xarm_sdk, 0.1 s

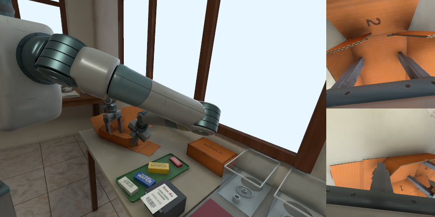R 489 -158 49, 25 45 -86, 4 88 48, 0. L 572 51 16, -1 -16 -99, 100 -4 0, 100. Base. Camera -207 -639 556, 87 38 -31, 42 -91 7
right.set_servo_cartesian([489.4, -157.6, 48.8, 150.8, 11.3, 171.0])
right.set_gripper_position(0)
left.set_servo_cartesian([572.4, 51.4, 16.4, 180.0, 9.5, 87.5])
left.set_gripper_position(661)
base.move(0.0, 0.0, 0.0)

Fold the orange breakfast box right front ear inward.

right.set_servo_cartesian([512.7, -134.0, 51.7, 158.6, 4.8, 175.1])
left.set_servo_cartesian([571.6, 51.0, 2.8, 180.0, 9.9, 87.5])
base.move(0.1, -0.1, 0.0)
